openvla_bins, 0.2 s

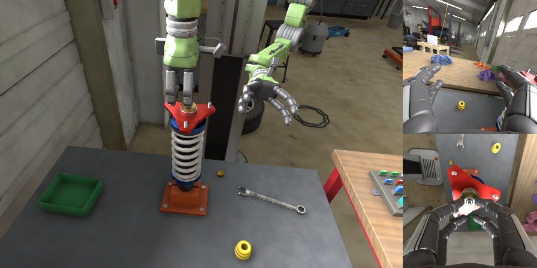R -47 -86 579, -6 76 65, -7 65 -76, 17, tips 19 -16 147, 18 16 147, -18 13 147, -18 -14 146. L 171 -61 631, -8 65 -75, -97 -23 -10, 109, tips 18 62 146, 18 -62 146, -18 -62 147, -18 62 147. Base. Camera 726, 6 -75 -65

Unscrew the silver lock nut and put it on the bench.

128 128 127 128 125 126 0 128 138 124 128 113 122 128 113 122 128 143 122 128 128 128 128 128 128 220 128 128 128 128 128 128 128 128 128 128 128 128 128 128 128
